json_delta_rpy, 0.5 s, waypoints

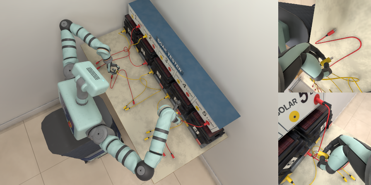R 557 -318 214, 40 49 -78, 15 -87 -47, 2, tips 15 27 90, 16 45 93, 6 38 53. L 407 157 108, 65 -50 -57, 73 19 66, 1, tips 15 -29 89, 16 -47 91, 5 -38 52. Base. Camera 207 -456 1265, 20 32 -93, 87 -49 2

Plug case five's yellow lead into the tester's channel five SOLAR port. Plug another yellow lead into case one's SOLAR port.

{"right": {"position": {"x": 30.2, "y": -34.0, "z": 20.8}, "rotation": {"roll": 6.4, "pitch": 4.5, "yaw": -7.1}, "grip": 0.00, "thumb": {"thumb_x": 3.9, "thumb_y": 24.6, "thumb_z": -17.1}, "index": {"index_x": 6.0, "index_y": -23.9, "index_z": -21.1}, "middle": {"middle_x": 0.0, "middle_y": 0.0, "middle_z": 0.1}}, "left": {"position": {"x": 15.9, "y": 55.9, "z": -6.2}, "rotation": {"roll": 18.5, "pitch": -15.6, "yaw": -26.3}, "grip": 0.00, "thumb": {"thumb_x": 3.5, "thumb_y": -21.4, "thumb_z": -14.0}, "index": {"index_x": 5.1, "index_y": 20.2, "index_z": -16.9}, "middle": {"middle_x": 0.0, "middle_y": -0.1, "middle_z": 0.9}}}
